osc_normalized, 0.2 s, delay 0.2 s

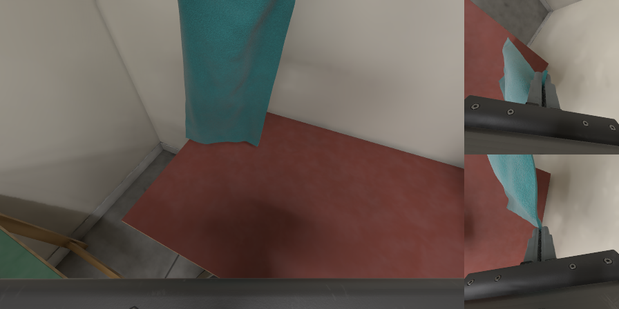R 596 -127 544, 43 10 -90, 90 -1 43, 2. L 598 121 525, 42 17 -89, 91 0 42, 3. Base. Head 0 52. Camera 126 1 578, 62 0 -79, 0 -100 0

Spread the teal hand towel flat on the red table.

[0.000, 0.000, 0.000, 0.000, 0.000, 0.000, 0.95, -0.002, -0.008, 0.002, -0.002, 0.004, -0.011, 0.99, 0.000, 0.000, -0.179, 0.000, 0.000]
